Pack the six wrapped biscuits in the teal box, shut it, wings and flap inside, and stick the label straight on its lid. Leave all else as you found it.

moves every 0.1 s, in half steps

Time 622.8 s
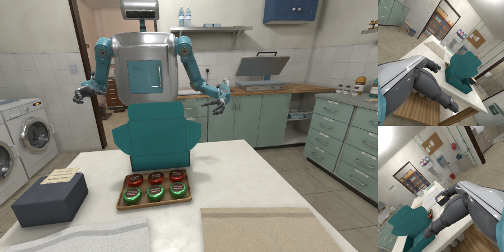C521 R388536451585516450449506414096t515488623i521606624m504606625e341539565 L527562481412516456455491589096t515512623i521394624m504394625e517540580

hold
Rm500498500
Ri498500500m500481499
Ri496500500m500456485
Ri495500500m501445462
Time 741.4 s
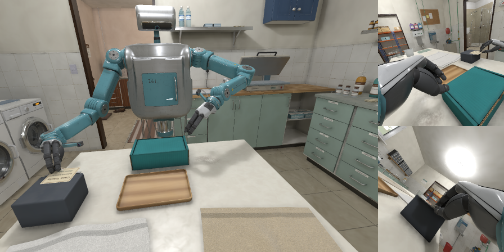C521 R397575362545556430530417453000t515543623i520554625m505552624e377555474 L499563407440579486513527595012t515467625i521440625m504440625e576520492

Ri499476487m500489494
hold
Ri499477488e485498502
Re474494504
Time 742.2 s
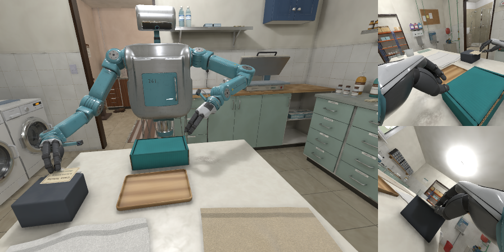C521 R397575362543559432532419450000t515543623i521553625m503551624e370553474 L499563407440579486513527595012t515467625i521440625m504440625e576520492

R503490495521500514500
R503486495519500513500
R503484495513500507500
R504480493
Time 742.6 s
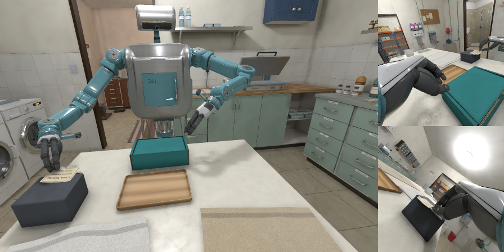C521 R398572361539569439537428441000t515543622i521553625m503551624e362548473 L499563407440579486513527595012t515467625i521440625m504440625e576520492

R507476489
R510472486
R511464482t502527486m502492496
R513458481498498500500
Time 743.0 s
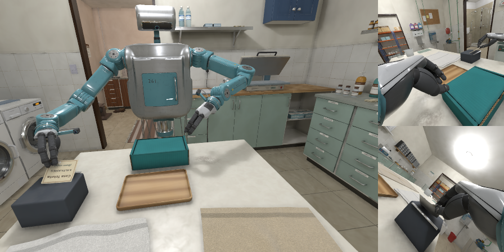C521 R399566358539569439537428442000t516544622i521553625m504551625e361545471 L499563407440579486513527596012t515467625i521440625m504440625e576520492

R516444484495500497500
R523438489491500494500i498477487m500489494e490484491
R544450513489502495500
R568476542491504496500
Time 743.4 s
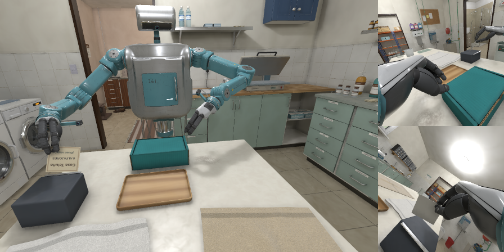C521 R407555358540564435535423446000t515544622i521553625m502551625e358542469 L499563407440579486513527596012t515467625i521440625m504440625e576520492

R587494565493504496500
R589502572495504497500e450450502
R587506573497504497500e466450489
R585512573499506498500e490476489
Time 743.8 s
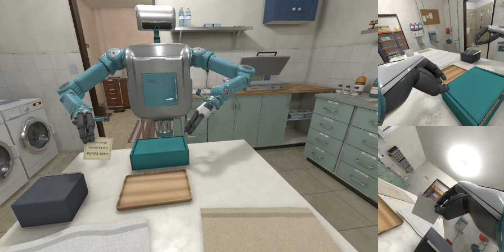C521 R425555373540561431531421447000t515544622i521553625m502551625e350534471 L499563407440579486513527595012t515467625i521440625m504440625e576520492

R585512573497506497500
R585508573496504499500
R587508573496504499500
R587508571497504497500
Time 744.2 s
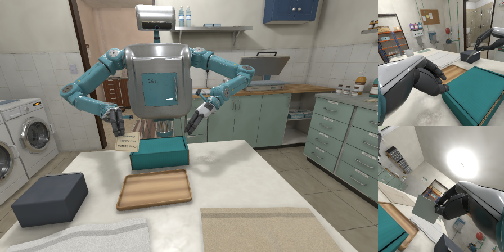C521 R443557388538558428527419448000t515544622i521553625m502551625e354537470 L499563407440579486513527595012t515467625i521440625m504440625e576520492

R588508569497506497500
R588508569496506499500t502526487m503488493e560554507
R587506571496506499500
R583506570497504497500
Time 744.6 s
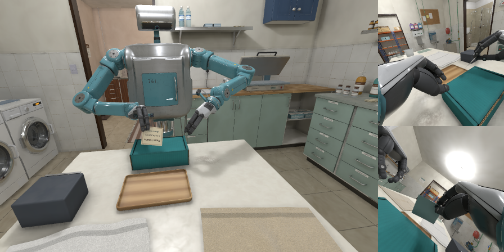C521 R461558403535556425524417449000t515543623i521553625m503552625e366548471 L499563407440579486513527596012t515467625i521440625m504440625e576520492

R556504547497502497500
R524502520498502500500
hold
hold
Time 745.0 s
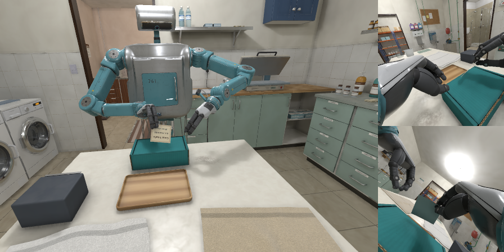C521 R466559407535555424523416450000t515543623i521553625m503552625e372552472 L499563407440579486513527595012t515467625i521440625m504440625e576520492

hold
R500502498 L500502500
hold
R500502500e501488504 Le497486497
